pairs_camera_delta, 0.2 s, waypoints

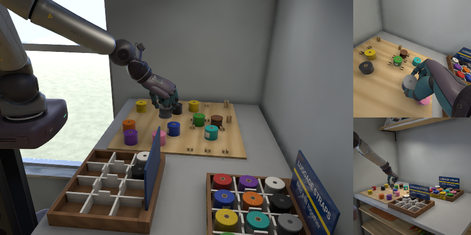R -38 -40 921, 3 72 69, 99 8 -12, 26, tips 15 18 124, 15 75 126, 7 44 65, -10 41 58, -22 41 53. Base. Camera 455, 2 -91 -41

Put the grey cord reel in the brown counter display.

position x=-29 y=+18 z=-69 rotation rx=-0.2 ry=+9.6 rz=+4.4 grip=-15 thumb thumb_x=+1 thumb_y=+8 thumb_z=-1 index index_x=+2 index_y=-8 index_z=-1 middle middle_x=+0 middle_y=+1 middle_z=-1 ring ring_x=+0 ring_y=+0 ring_z=+0 little little_x=+0 little_y=+0 little_z=+0 | base forward=+0 left=+0 turn_left=+0.0
